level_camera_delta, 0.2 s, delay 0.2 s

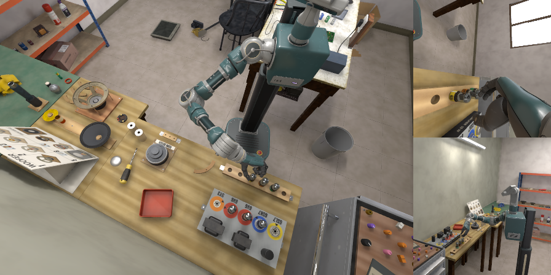R 211 774 200, 23 77 -60, 94 0 35, 39, tips 15 20 124, 24 73 126, 6 74 126, -10 40 66, -21 39 60. Base. Camera 891, 1 90 44, 100 -1 0

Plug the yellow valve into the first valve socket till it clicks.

R510518512500501499499t500500500i500500500m500500500r500500500l500500500 B500500500
